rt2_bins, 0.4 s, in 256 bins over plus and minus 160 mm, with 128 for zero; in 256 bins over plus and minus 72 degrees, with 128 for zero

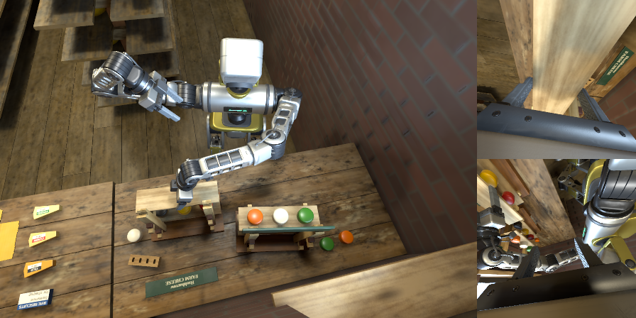R 225 -207 482, 2 60 -80, -100 0 -3, 69. L 458 -215 252, 10 -36 -93, 98 17 4, 87. Base. Camera 713 -15 1119, -43 3 -90, -2 100 4

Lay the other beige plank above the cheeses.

0 128 128 128 128 128 128 95 130 129 126 128 128 128 75 128 128 128
